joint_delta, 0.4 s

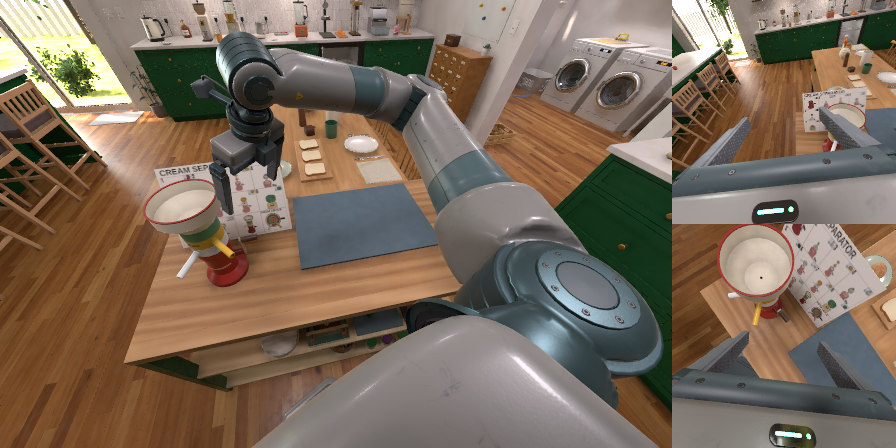R joints 91 38 -71 124 -96 97 61, 558 -124 384, 32 14 -94, 40 -92 0, 128. L joints 88 68 -38 132 77 -85 -136, 562 323 616, 85 -23 -47, -28 -96 -3, 128. Torso joints 774. Base. Head -36 48. Camera 119 -45 717, 54 -39 -75, -59 -81 0

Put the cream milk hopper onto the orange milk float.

done
